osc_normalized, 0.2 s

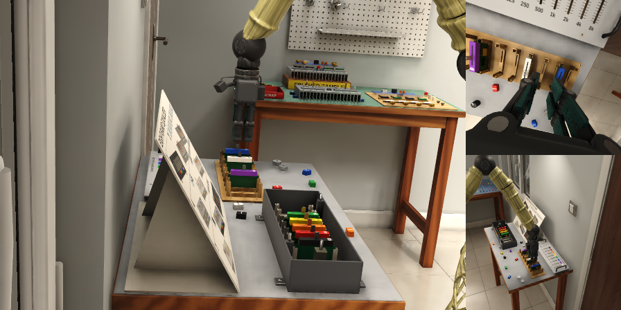R 320 -758 108, 0 0 -100, -81 -59 0, 25. Camera 1751 52 517, -83 -48 -28, -52 85 7

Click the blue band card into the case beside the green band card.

[-0.101, -0.108, -0.046, 0.000, 0.000, 0.000, 0.55]
